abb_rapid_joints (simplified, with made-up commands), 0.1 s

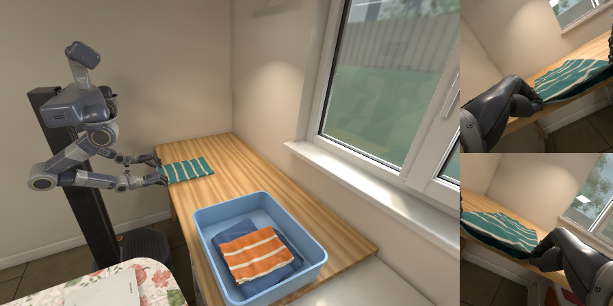R joints 6 -55 -18 109 -1 20 -6, 291 -81 818, 61 17 -77, 79 0 62, 0, tips 15 37 125, 20 52 126, 3 52 126, -13 47 122, -28 49 109. L joints -6 -55 -10 110 14 21 -12, 289 118 818, 61 -17 -77, -79 0 -62, 0, tips 14 -39 126, 22 -52 126, 3 -50 126, -13 -47 122, -28 -49 109. Torso joints 593. Base. Camera 213 -1161 1542, 37 81 -46, 91 -42 0
T_ROB_R: MoveAbsJ [6.3,-55.2,-17.7,108.8,-1.0,20.3,-5.8], v10, fine, tool0;
T_ROB_R: g_MoveTo 0.0;
T_ROB_R: Set_thumb [14.9,37.5,125.4];
T_ROB_R: Set_index [20.5,51.9,126.1];
T_ROB_R: Set_middle [3.5,51.7,125.8];
T_ROB_R: Set_ring [-12.6,47.1,121.8];
T_ROB_R: Set_little [-27.6,49.3,109.4];
T_ROB_L: MoveAbsJ [-5.8,-54.8,-9.5,110.5,13.8,20.8,-11.9], v10, fine, tool0;
T_ROB_L: g_MoveTo 0.0;
T_ROB_L: Set_thumb [14.2,-39.5,125.6];
T_ROB_L: Set_index [21.5,-51.9,126.1];
T_ROB_L: Set_middle [3.0,-49.8,126.3];
T_ROB_L: Set_ring [-12.7,-47.2,121.7];
T_ROB_L: Set_little [-27.9,-48.5,109.4];
Set_torso [592.5];
Set_base [0.0,0.0,0.0];

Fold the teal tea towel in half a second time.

T_ROB_R: MoveAbsJ [7.7,-55.9,-18.4,112.2,-2.6,15.0,-5.0], v150, fine, tool0;
T_ROB_R: Set_thumb [19.2,71.2,109.7];
T_ROB_R: Set_index [19.3,32.2,117.6];
T_ROB_R: Set_middle [4.7,42.6,121.3];
T_ROB_R: Set_ring [-12.6,47.0,121.8];
T_ROB_R: Set_little [-27.5,49.8,109.4];
T_ROB_L: MoveAbsJ [-4.4,-55.2,-9.7,113.7,14.0,15.5,-12.5], v150, fine, tool0;
T_ROB_L: Set_thumb [18.7,-74.8,109.0];
T_ROB_L: Set_index [19.1,-32.5,117.6];
T_ROB_L: Set_middle [4.9,-39.7,121.1];
T_ROB_L: Set_ring [-12.7,-47.4,121.6];
T_ROB_L: Set_little [-27.8,-49.3,109.4];
Set_base [-0.1,0.1,0.0];
